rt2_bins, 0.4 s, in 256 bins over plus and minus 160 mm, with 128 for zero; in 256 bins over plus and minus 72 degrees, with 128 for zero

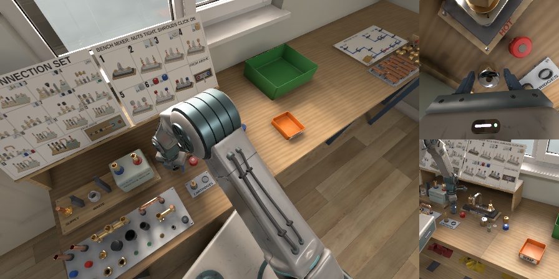R 132 533 24, 0 0 -100, 48 -87 0, 66. Base. Head 41 58. Camera -25 196 797, 40 35 -85, 66 -75 0

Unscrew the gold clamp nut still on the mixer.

0 133 131 155 128 128 110 101 128 128 128 128 128
